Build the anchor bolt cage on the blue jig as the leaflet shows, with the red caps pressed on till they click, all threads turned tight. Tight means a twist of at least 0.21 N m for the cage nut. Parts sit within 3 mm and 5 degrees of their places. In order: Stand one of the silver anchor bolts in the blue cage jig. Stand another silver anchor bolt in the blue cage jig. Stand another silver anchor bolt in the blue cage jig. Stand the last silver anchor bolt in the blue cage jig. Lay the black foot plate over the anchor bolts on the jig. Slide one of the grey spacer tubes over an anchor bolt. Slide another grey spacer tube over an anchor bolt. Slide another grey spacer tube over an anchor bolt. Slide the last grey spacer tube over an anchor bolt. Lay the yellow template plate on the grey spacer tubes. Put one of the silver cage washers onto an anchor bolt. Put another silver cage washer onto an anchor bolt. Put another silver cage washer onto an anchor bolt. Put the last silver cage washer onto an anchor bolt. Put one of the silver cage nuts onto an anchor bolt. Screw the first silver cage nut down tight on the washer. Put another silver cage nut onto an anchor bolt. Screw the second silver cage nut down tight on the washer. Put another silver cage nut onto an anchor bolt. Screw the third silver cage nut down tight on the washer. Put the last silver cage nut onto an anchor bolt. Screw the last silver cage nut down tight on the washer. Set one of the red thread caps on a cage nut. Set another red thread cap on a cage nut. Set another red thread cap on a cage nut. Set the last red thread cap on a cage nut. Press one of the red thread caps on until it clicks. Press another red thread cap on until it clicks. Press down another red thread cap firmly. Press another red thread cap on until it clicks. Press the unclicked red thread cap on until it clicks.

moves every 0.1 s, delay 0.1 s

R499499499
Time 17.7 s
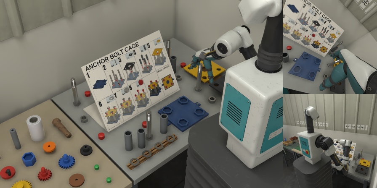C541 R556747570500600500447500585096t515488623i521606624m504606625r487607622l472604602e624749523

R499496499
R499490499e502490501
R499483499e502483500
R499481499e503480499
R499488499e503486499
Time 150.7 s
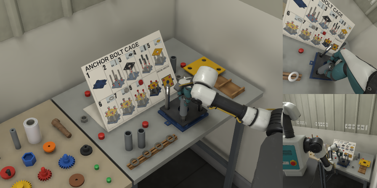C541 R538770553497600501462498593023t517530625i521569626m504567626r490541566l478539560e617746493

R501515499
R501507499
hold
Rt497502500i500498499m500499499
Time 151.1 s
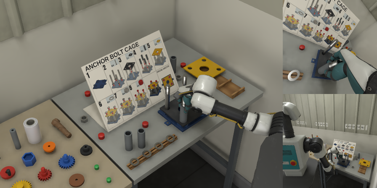C541 R538778553497600502462497593023t517530625i521569626m504567626r490541566l478539560e618747490

Rt497503499i500497498m500498498
Rt497505498m500497497
R500499499t498508498i500496498m500495497
Rt499510497i500495498m501493497
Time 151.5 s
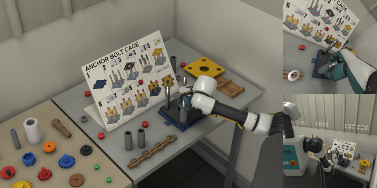C541 R538778553497600501462497593024t514529625i521569625m504568625r490541566l478539560e618747490

R500499499t500505499i500497499m501497499
Rt501500500i500500501m500500501
Rt501497500i499503500m499502500
R500498498t500495500i499505500m499504500
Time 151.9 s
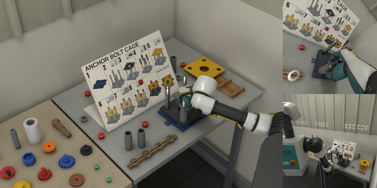C541 R538778553497600502462497593026t514528625i522569625m504569625r490541566l478539560e618747490

R500493498t500487500i500511500m500510500
R500484499t500489500i502510501m502511500
R500473500t501493500i502503500m502504500
R500464499t501498500i502498500m502499500
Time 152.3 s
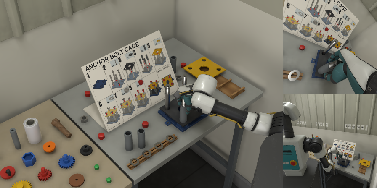C541 R538776553497600501463498593046t514518625i522579625m504578625r490541566l478539560e618747491

R495460496500498500500
R486460492500495499500
R473471485500490499500
R459491477499485499500t500501500
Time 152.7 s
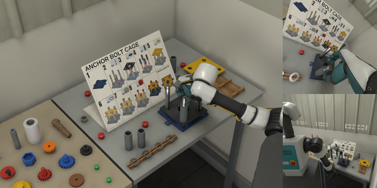C541 R536762552497600502460497592047t515516625i523577625m506577625r490541566l478539560e613745494

R449508472499482499500
R446515471500482499500
R446516471500482500500
R447516470500482500500
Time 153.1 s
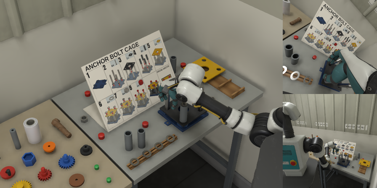C541 R516764541499600500439499579046t515516625i523577625m506577625r490541566l478539560e595743483

R447516470500481500500
R447516471500481500500
R449515473500482500500
R454513475500484500500
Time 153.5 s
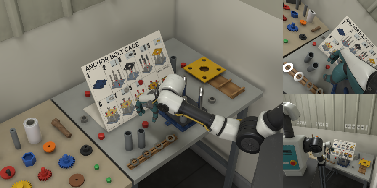C541 R495770530500600500421500562046t515516625i523577625m506577625r490541566l478539560e581738477

R464511479500487500500
R474508484501491500500
R484504490501494500500
R492500495
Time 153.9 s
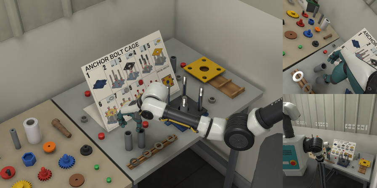C541 R482775523501600500412501548046t515516625i523577625m506577625r490541566l478539560e574732475

R498499498
hold
hold
R501506499500500501500
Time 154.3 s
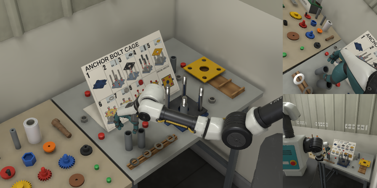C541 R481775523500600500412500547046t515516625i523577625m506577625r490541566l478539560e573732475

R501514500
R501521500499500501500
R501522499
R501518499
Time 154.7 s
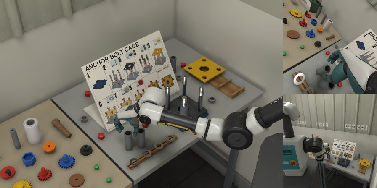C541 R481780523500600500412500547046t515516625i523577625m506577625r490541566l478539560e574732476

R501513499
hold
R501501499
hold
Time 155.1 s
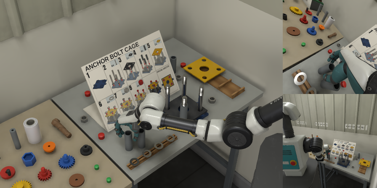C541 R481786523499600499412500547046t515516625i523577625m506577625r490541566l478539560e574732476

hold
Rt502515500i498490500m498489500
hold
hold
R500498498t500507499
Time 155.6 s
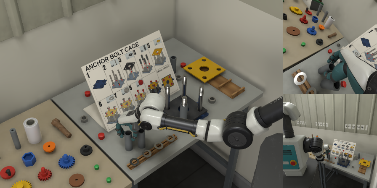C541 R481786523499600499412500547028t517527625i522570625m504569625r490541566l478539560e574732476

Rt500510498i499496500m500497500
Rt500513497i498495500m500495500
Rt500515496i498493499m501494499
Rt500516495i499492498m501492498
